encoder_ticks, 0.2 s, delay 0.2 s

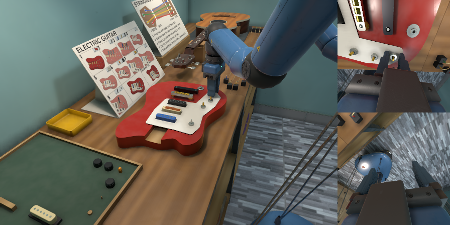R joints 31 -3 116 0 -113 -28, 357 -382 118, 0 0 -100, -5 -100 0, 94. L joints -34 24 71 0 -95 48, 493 -67 68, 0 0 -100, 23 -97 0, 27. Torso joints 771. Base. Camera 8 630 529, 61 -57 -55, -70 -71 -4
2400,2011,3373,2046,761,1726,94,1658,2321,2861,2051,962,2590,27,771,0,0,2048

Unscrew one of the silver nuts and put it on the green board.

2400,2011,3372,2046,761,1726,94,1658,2321,2860,2051,962,2591,1,771,0,0,2048
